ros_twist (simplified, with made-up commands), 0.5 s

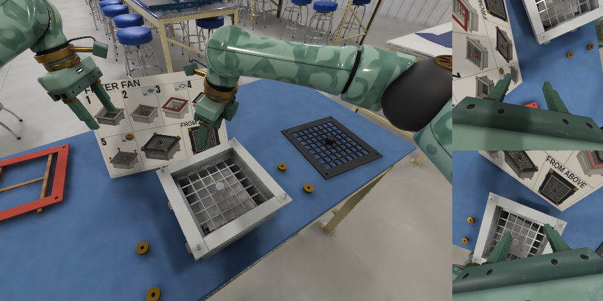R 535 41 217, 10 21 -97, 90 -43 0, 67. L 546 304 262, -5 -19 -98, -100 9 3, 65. Base. Head 0 46. Camera 148 0 551, 69 0 -72, 0 -100 0

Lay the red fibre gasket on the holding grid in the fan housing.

right_twist: {linear: {x: -0.002, y: -0.080, z: 0.050}, angular: {x: -0.02, y: 0.01, z: 0.64}}
right_gripper: {position: 0.078}
left_twist: {linear: {x: -0.089, y: 0.203, z: -0.067}, angular: {x: 0.14, y: 0.02, z: 0.32}}
left_gripper: {position: 0.047}
cmd_vel: {linear: {x: 0.000, y: 0.000}, angular: {z: 0.000}}
head: {pan: 0.00, tilt: 0.00}
